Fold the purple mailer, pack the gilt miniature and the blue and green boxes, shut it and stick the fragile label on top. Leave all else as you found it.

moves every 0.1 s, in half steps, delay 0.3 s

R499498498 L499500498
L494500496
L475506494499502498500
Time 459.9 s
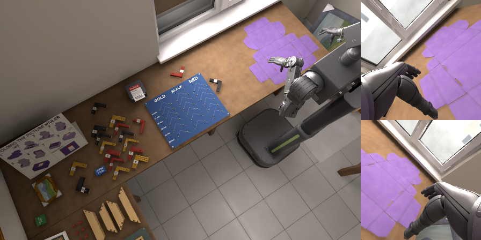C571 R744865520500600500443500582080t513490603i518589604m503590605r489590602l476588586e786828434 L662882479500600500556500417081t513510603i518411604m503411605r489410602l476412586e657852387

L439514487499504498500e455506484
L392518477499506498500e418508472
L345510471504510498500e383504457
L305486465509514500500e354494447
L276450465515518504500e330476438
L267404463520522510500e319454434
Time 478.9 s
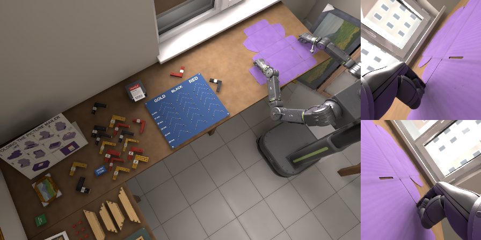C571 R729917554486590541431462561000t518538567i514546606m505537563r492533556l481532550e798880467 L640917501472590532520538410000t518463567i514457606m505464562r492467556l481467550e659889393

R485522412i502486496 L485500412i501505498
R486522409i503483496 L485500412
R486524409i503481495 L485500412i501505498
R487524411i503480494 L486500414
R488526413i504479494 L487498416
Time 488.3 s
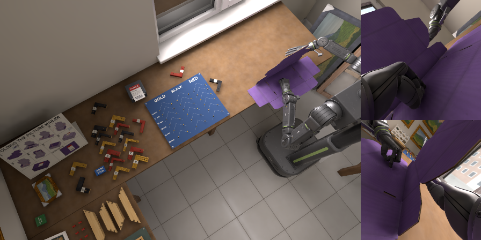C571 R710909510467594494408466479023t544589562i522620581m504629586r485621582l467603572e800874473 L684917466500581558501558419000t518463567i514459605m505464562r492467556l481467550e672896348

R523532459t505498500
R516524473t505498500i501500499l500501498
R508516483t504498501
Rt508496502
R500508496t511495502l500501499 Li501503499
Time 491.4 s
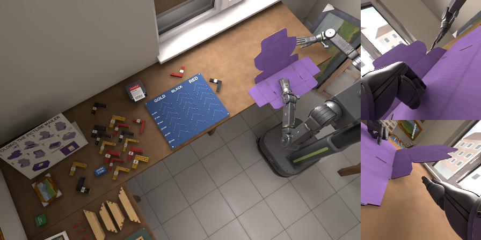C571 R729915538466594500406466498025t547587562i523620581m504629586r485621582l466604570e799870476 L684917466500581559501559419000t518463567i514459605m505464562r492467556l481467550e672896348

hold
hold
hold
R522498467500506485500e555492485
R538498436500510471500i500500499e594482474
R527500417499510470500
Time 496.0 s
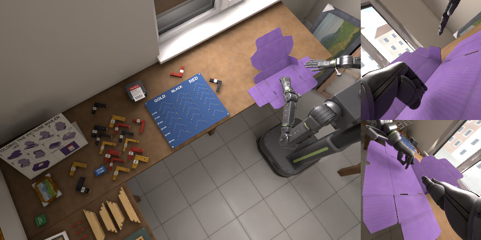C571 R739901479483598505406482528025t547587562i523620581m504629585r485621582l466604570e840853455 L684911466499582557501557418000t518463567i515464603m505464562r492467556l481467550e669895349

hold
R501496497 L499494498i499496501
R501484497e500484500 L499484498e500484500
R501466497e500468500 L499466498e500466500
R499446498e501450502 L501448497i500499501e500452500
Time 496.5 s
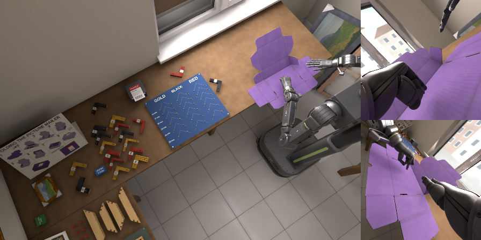C571 R740899479483598505406482528025t547587562i523620581m504629585r485621582l466604570e841850456 L684910466499582557501557418000t518463567i515463604m505464562r492467556l481467550e669895349

R498436496e500442504 L501436497e498446501
R499436498e500440504 L501436497i500499500e498446501
R501442497e501444502 L499440498e498446501
R501446497e500446500 L499444498e500446500
R501446497e500448500 L499446498i500501500e502446499
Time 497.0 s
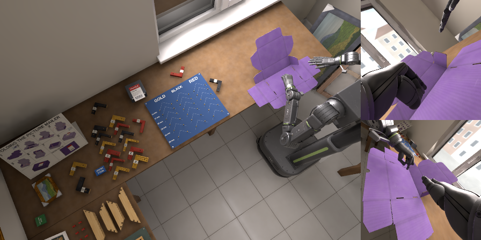C571 R740891479483598505406482527025t547587562i523620581m504629585r485621582l466604570e842843456 L684902466499582557501557418000t518463567i515461604m505464562r492467556l481467550e668889349

R499454498e498454496 L499454498e504446498
R499470498e498468496 L499470498i500500501e504458498
Re498484496
hold
hold
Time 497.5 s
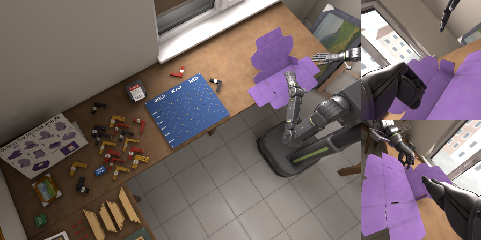C571 R740880479483598505406482528025t547587562i523620581m504629585r485621582l466604570e842832456 L684891466499582557501557418000t518463567i515461604m505464562r492467556l481467550e668878349

hold
B497499500
B487495499
B474489499
B466486499
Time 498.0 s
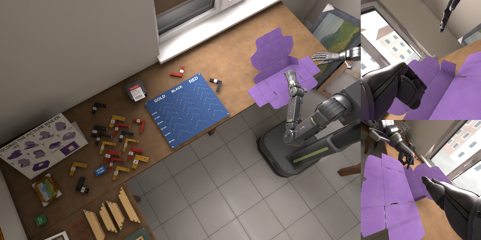C571 R740879479483598505406482528025t547587562i523620581m504629585r485621582l466604570e841830456 L684890466499582557501557418000t518463567i515461604m505464562r492467556l481467550e669875349

B468487499
B478491499
R492502506499500498500
R486502509
hold
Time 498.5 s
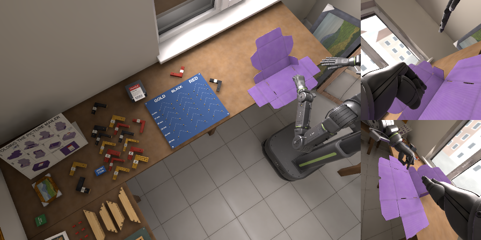C571 R754879468482598505406481528025t547587562i523620581m504629585r485621582l466604570e853829446 L698889456499582558500558418000t518463567i515461604m505464562r492467556l481467550e680875340

hold
hold
hold
hold
hold
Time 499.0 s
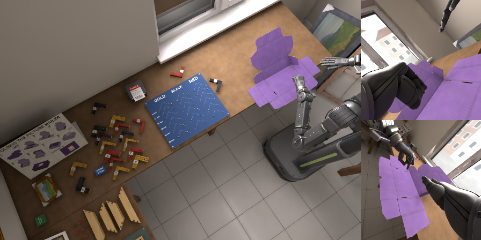C571 R753879470483598505406483528025t547587562i523620581m504629585r485621582l466604570e855830445 L696890457500582557501557418000t518463567i515461604m505464562r492467556l481467550e681875340

hold
hold
hold
hold
Re499516489
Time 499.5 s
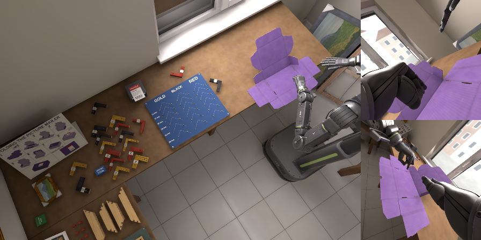C571 R753879469483598505406483528025t547587562i523620581m504629585r485621582l466604570e855830445 L697890457500582557500557418000t518463567i515461604m505464562r492467556l481467550e681875340

Re497536475
Re494552463
Re494546468
hold
hold
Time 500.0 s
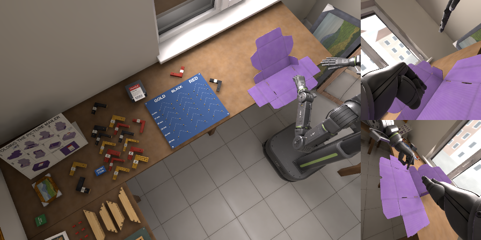C571 R753879469483598505406482528025t547587562i523620581m504629585r485621582l466604570e855832444 L697890457499582557500557418000t518463567i515461604m505464562r492467556l481467550e681875340

hold
hold
R502532471501504502500 L485520509490512502500
R502566442502506504500 L466540522480522505500
R503592421502510504500 L451554532472530506500
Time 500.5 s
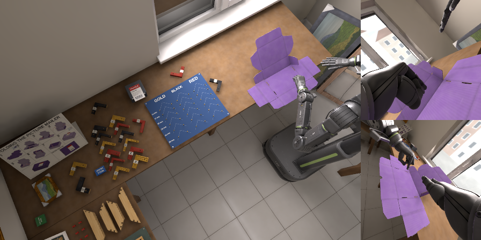C571 R753879469483598505406482528025t547587562i523620581m504629585r485621582l466604570e854837440 L697890457499582557500557418000t518463567i515461604m505464562r492467556l481467550e681875340

R501602413502510504500 L443560533468534506500
R502604411502510504500 L441560534465536505500
R503606408502510504500 L439562535465536505500
R503606408503510505500 L439562535465534505500
R502606411503510505500 L440560532468532506500
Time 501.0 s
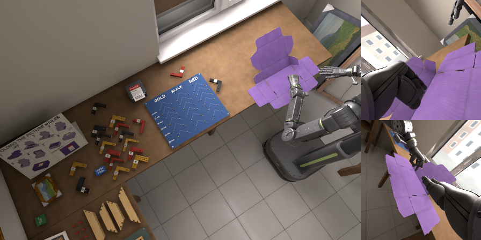C571 R754894457481598506408480533025t547587562i523620581m503629585r485621582l466604570e854846427 L691899462505590544484544412000t518463567i515461604m505464562r492467556l481467550e664869349

R494608417503510505500 L449554524476526505500
R482610423503508505500 L465550514484518503500
R465612435503504507500 L482544504
R452606450504502509500 L495540498
R444574480504500509500 L500526496
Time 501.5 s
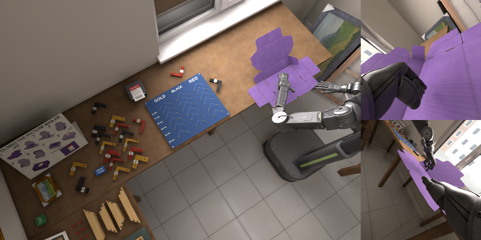C571 R753916440478597510411476539025t547587562i523620581m503629585r485621582l466604570e849854402 L680913468509597522462524410000t518463567i515461604m505464562r492467556l481467550e645854369

R442534509504500509500
R445500528503500507500 L500520496496500502500
R450480534503500505500 L501520497i499498501
R458456528503500505500l501500500
R467442524
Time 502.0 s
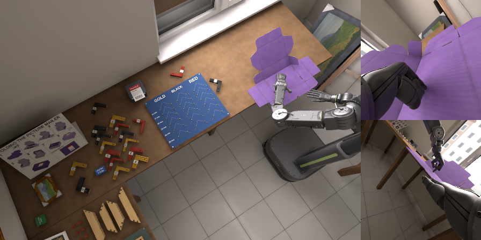C571 R743932434472595513413469539025t547587562i523620581m503629585r485621582l466604570e837863394 L679916468509597521460523411000t518463567i515461604m505464562r492467556l481467550e645852373

R476432524l501501499
R479428530499500498500
R475432540497500495500r499502497l500502497
R470438549496498491500
R467450557494498487500r499504495l500501498e466524549 Li500498501
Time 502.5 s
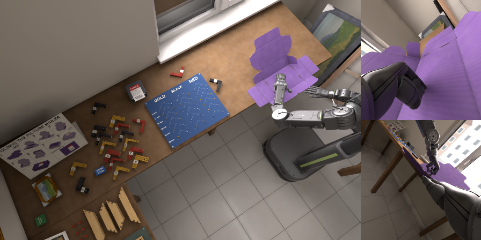C571 R736923440470594514414467539025t547587562i523620581m503628586r486619585l467602573e833866396 L679916468509598520460522411000t518463567i514460604m505464562r492467556l481467550e644852373

R465462563493500486500m500502497l500501498e455528554
R463476563492500484500m500503497l499502498
R466488560494500483500m500502497r498507493
R470498554495500485500r497507492
R475506545494500487500m500499501r496507492 Li499498501
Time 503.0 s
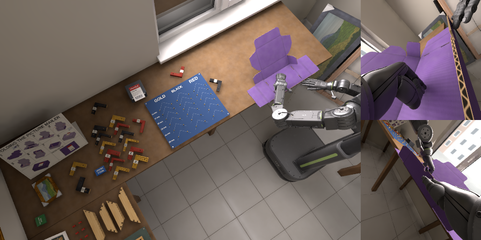C571 R730913449478597510412475540024t547587562i523620581m504628586r487617587l467602573e829870404 L679916468509598520460522411000t518463567i514460605m505464562r492467556l481467550e645851373

R484506532495500489500m500499500r496506493l500501498
Rm500499500
Rm499502497r497501498
R503502501r499499500l500501499
R511494486501500502500m498503496r499499500l500501499 Li500499500
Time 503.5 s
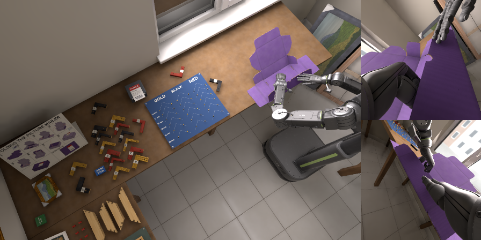C571 R726913458486599507410485540024t547587562i523620581m505627588r484626577l467603572e820874414 L679916468509598520460522411000t518463567i514460605m505464562r492467556l481467550e645851373

R521486468502500504500m498503495
R529484453500502504500m498503495r500499501l500501498 Li500498501
R535488446500502504500m499500499 Li499496502
R537498443r500498502 Li499496501
R543506447m501500500l499501499 Li500498501
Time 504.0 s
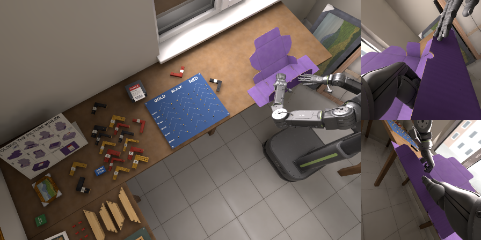C571 R727912456485599508410483540024t547587562i523620581m504627588r484625578l467604571e821874413 L679916468509597520460522411000t518463567i515460604m505464562r492467556l481467550e645851374

R565506463m501503496r500497502 Li499497501
R590500485r500497502
R612492503r499496503l500501499 Li500498500
R616486512r498498499
R585486511r500499500 Li500499500
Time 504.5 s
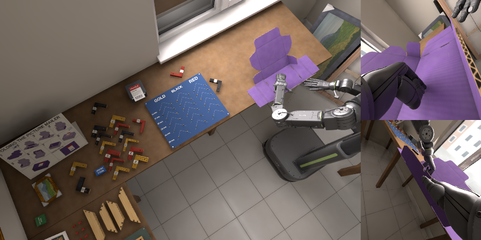C571 R736911445483598509411481540023t547587562i523620581m504626590r486624579l466604571e831869403 L679916468509597520460522411000t518463567i514459605m505464562r492467556l481467550e645851374

R547492507r500501498
Rr501501500
hold
Li500499501
hold
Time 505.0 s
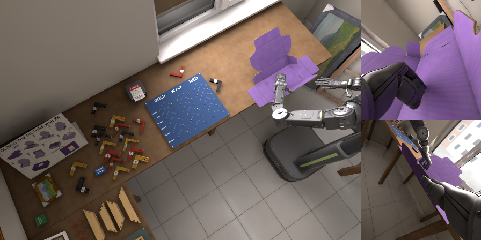C571 R754909447483598507411482541023t547587562i523620581m504626589r485621582l466604570e848856405 L679916468509598520460522411000t518463567i515460604m505464562r492467556l481467550e645851374

Li500501500
Li500498500
R501500502
hold
hold
hold
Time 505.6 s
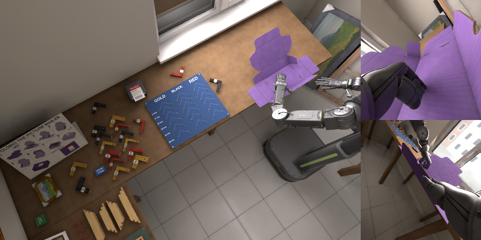C571 R754909447484598507410482541023t547587562i523620581m504626589r485621582l466604570e848855405 L679916468509598520460522411000t518463567i515461604m505464562r492467556l481467550e645851374

R514520540498496496500 Li499497501
R527536576497492493500
R518536600498488492500 Li499497501
R498522600497484495500r500500499 Li499497501
R480508593499480498500e477490617
R468502588499474498500 Li499497501
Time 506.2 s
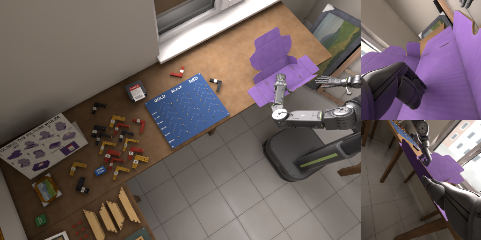C571 R757912453486599506409485538024t547587562i523620581m504626589r485621582l466604570e850854412 L679916468509598520460522411000t518463567i514460605m505464562r492467556l481467550e645851374

R461498582500468500500
R456498580501462497500r499502499
R450496576500460496500m499503496r499500500
R441496572499460494500m499504495r500500501
R431494561499458494500m498504494
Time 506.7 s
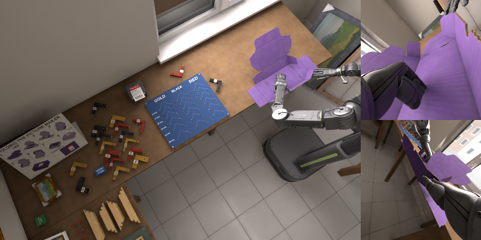C571 R752914471487599503403487522023t547587562i523620581m505626590r486621582l466604570e845851436 L679916468509598520460522411000t518463567i514460604m505464562r492467556l481467550e644852373

R425496548499456494500m499504494 Li499496501
R426498530500452496500m499504494
R430502511499452498500i499499501m500501498
R438506491500450500500m500500499 Li499496501
R448508474500450500500
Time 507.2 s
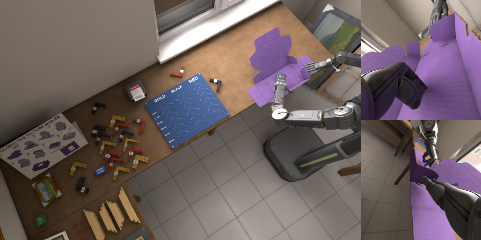C571 R740914484491600499401491492024t547587562i523620582m503627588r485622582l466604570e830853453 L679916468509598520460522411000t518463567i515461604m505464562r492467556l481467550e644852373

R462512460501452502500i500500501m501500500 Li499496501
R471516452500454500500m501503496
R482520453500462500500i501500500
R491518458500470500500i502502498
R497514470500482500500t501500500
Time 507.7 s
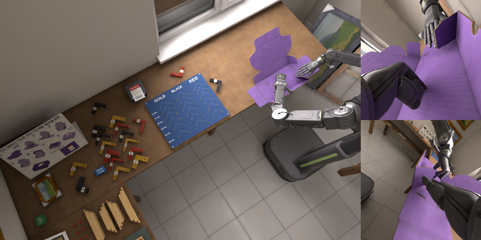C571 R729916481492600496409491459022t547587562i521619583m504625590r485622582l466604570e815857459 L679916468509598520460522411000t518463567i515461604m505464562r492467556l481467550e645852373

hold
Rt499500500
R501500502500500500500t501500500i500499501
R499492522500508500500
R500482548499516503500t501500500i500500499
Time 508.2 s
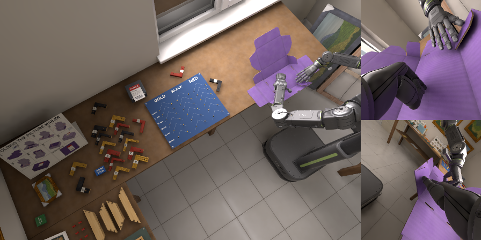C571 R727919474493600495417491444023t546587562i523621581m504626589r485622582l466604570e811858459 L679916468509598520460522411000t518463567i515461604m505464562r492467556l481467550e645852373

R504472566498524505500i499500500 Li499495501
R510466573497530508500t499500500 L502514495
R521456569496534511500i500500501 L498484490
R534444564495536513500 L493450486498498501500
R540424548494536516500 L489414485i499495501
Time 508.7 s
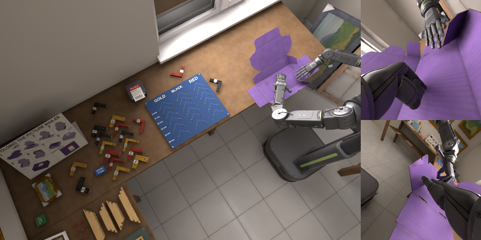C571 R727916482491599495413489452023t547587562i522621581m504626589r485622582l466604570e811857460 L679916468509598520460522411000t518463567i515461604m505464562r492467556l481467550e645852373

R538406529495534518500i500501499 L486392484i500499500
R506400504496532515500 L482390480500498500500i500501500
R469404481498530510500 L474394477500498500500i500499500
R437410465498528505500 L463400473i500499500
R428418459499526503500 L458408471
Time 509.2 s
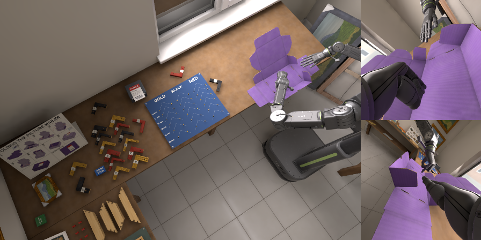C571 R733902492480598495405479475024t546587562i522621581m504626589r485622582l466604570e821853460 L677904466508598519461521410000t518463567i514460604m505464562r492467556l481467550e641848369

R445440466 L467436476
R468466479 L482464484i500499500
hold
R499496498500502500500 Li500499500
R502498499 Li499498501
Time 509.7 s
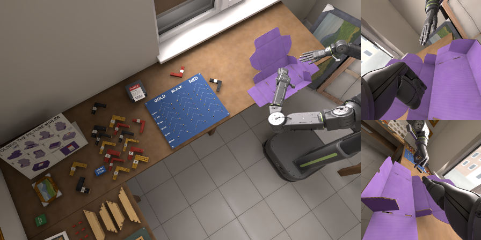C571 R722886487477597498403476492024t546587562i522622580m504626589r485622582l466604570e823851461 L670886461508598520462521410000t518463567i515462604m505464562r492467556l481467550e634838362

hold
Li500499501
Li500499501
hold
hold
R503500496 L502500499
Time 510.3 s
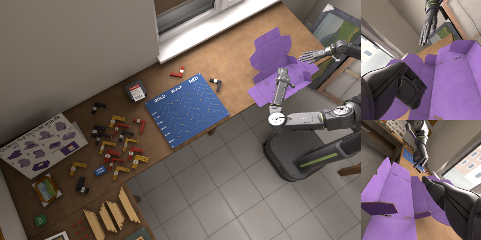C571 R722885487476597498403476493024t546587562i522622580m504626589r485622582l466604570e822851461 L669885461508598519462521410000t518463567i515461604m505464562r492467556l481467550e633837362

hold
L502500499
R501498497
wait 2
Rt501499501i499497503m500500499l500500499
Rt502492506i495480518m499483511r500493506l500499500
Rt498482510i492453527m499441514r502459519l501483513
Rt489471510i493431520m501417486r505423503l508449513
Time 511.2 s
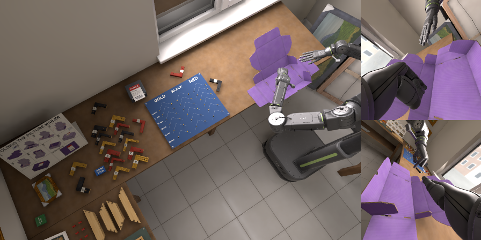C571 R722885486476597498403476493024t546587562i522622580m504627589r485622582l466604570e822851461 L669885461508598519462521410000t518463567i515461604m505464562r492467556l481467550e633837362

Rt478464502i497443508m502435462r506425469l514433487
Rt477469496m503471464r504457456l512450465
Rr502489469l509481470
Ri500495499m500498494
Rt496497497i501495499m500500496l501500496
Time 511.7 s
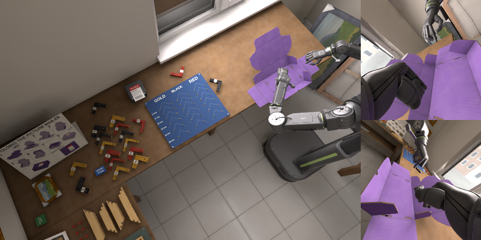C571 R722885486476597498403476493000t536559573i513555608m504543582r490545587l473551584e822851461 L669885461508598519462521410000t518463567i515461604m505464562r492467556l481467550e633837362

Rt498498499i501495499m500500497l500500496 Le504508500
Rl500501497 Le517530494
Rt499498500 Le531552490
Rt499499500 Le541568489
Le550574490
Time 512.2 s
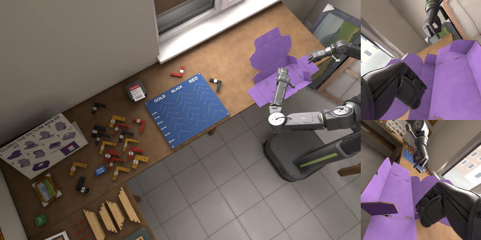C571 R722885486476597498403476493000t519539568i515542605m505537563r492534556l482532551e822851461 L669885461508598519462521410000t518463567i515461604m505464562r492467556l481467550e633838362

Le558578493
Le567578497
Le560566501
hold
hold
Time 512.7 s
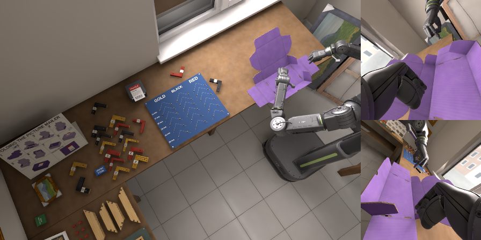C571 R722885486476597498403476493000t518537568i515539604m505537563r492534556l481533550e822851461 L669885461508598519461521410000t518463567i515461604m505464562r492467556l481467550e641850360

hold
hold
hold
R458502482499506498500 L466502478500502500500
R419508467501514497500 L431506457500504500500
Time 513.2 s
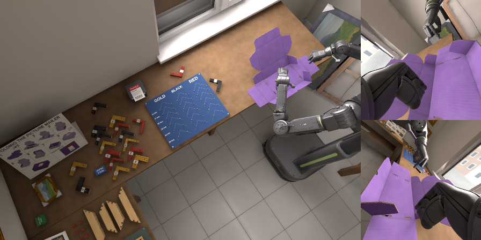C571 R722885486476597498403476493000t518537568i515539604m505537563r492534556l481533550e822851461 L669885461508598519462521410000t518463567i515461604m505464562r492467556l481467550e648858359

R388524458500518496500 L402508442500506500500
R383542457500520496500 L391510436500506500500
R398570466501514497500 L388516440500506500500
R420596475502510499500 L388524449498504501500
R439616482 L389536461
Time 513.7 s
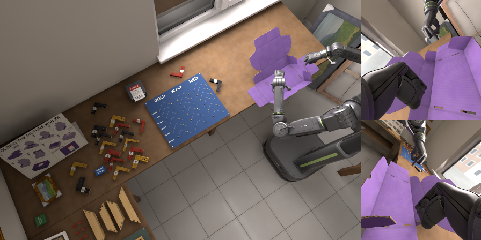C571 R712887483478598499402478499000t518537568i515539604m505537563r492534556l481533550e814855461 L661886456508598519460521411000t518463567i515461604m505464562r492467556l481467550e645855354

R453622484 L392548471496502502500
R468604488 L391554478
R485580492 L392560482496500502500
R497558493 L394560486497500504500
R503544492 L399558487
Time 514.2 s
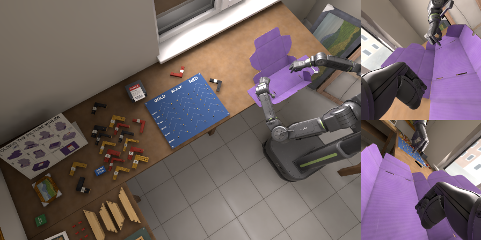C571 R695906478479598500402479505000t518537568i515539604m505537563r492534556l481533550e797863456 L638892447509598518457520412000t518463567i515461604m505464562r492467556l481467550e641850348

R506528493 L430540491497500504500
R506520495 L463522495
Ri499502501
hold
Ri499502501
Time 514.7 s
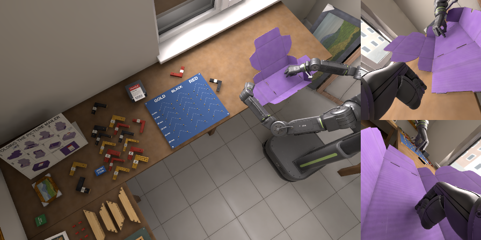C571 R693916477478598501403478505000t518537568i515539604m505537563r492534556l481533550e794866453 L617904444509598517457519412000t518463567i515461604m505464562r492467556l481467550e641851358

hold
Lt501499501i499496501m500500501
Ri499503501 Lt511489506i498474504m500501513r500500505l500500501
Lt522476507i498445497m498476538r498493527l500501511
Lt526466502i506430482m498432537r495458544l494483533
Lt520464492i508441472m499415511r491422526l485446531
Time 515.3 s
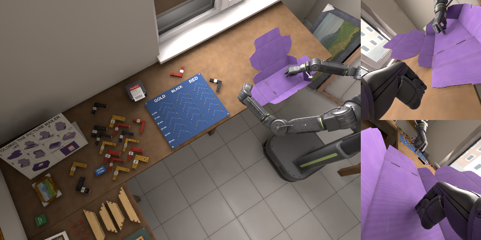C571 R693916477478597501403478505000t518537568i515539604m505537563r492534556l481533550e794866453 L615905443508598516456517412000t518463567i515461604m505464562r492467556l481467550e641851360

Ri499503501 Lt508471486i508466476m501436488r493424499l485435511
Lt499483488i505486486r500453482l490449488
Ri499504501 Lt497493494i502496496m500491492l498480489
Lt498497498i501498497m500494494r502494494l501493494
L496514520i501497497l501496496
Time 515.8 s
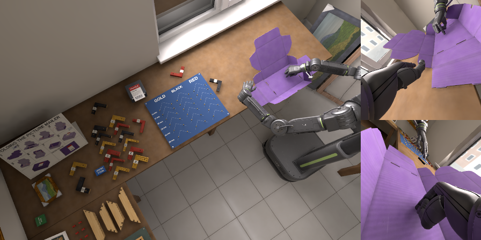C571 R693916477478597501403478505000t518537568i515539604m505537563r492534556l481533550e794866453 L615905443508598516457517412024t551420568i520384587m503383596r483397596l468421587e641851360

L486538555t499500501i501498498
Ri499505501 L488554583t501501501i500498498r500499499
L501556592t500500501i500499498
L523546578
L542530551t501500500i500501500
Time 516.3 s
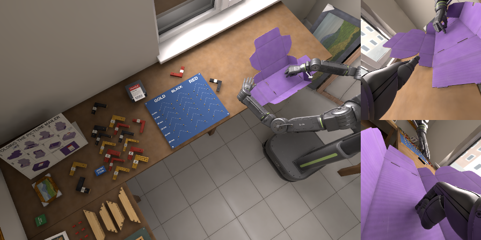C571 R693916477478598502403478506000t518537568i515539604m505537563r492534556l481533550e794866453 L614907446508598516457518412025t547412562i523379581m504371586r485379582l467397572e642851364

L552518513499502503500i500501501
L555510476
L553506449500504500500
Ri499506502 L554504435500506500500t498499500
L560504435500508500500i503501502
